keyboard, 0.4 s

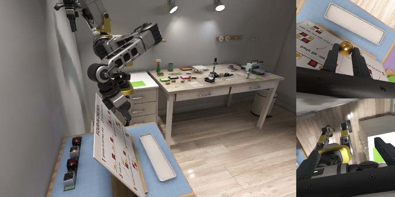R -510 62 1203, 0 100 0, -28 0 96, 110. L -91 349 554, 33 92 22, 55 0 -83, 27. Base. Camera 1372, 0 44 90, 100 1 0

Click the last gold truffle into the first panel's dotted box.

L> a79 r76 w4 k15 j11 x1
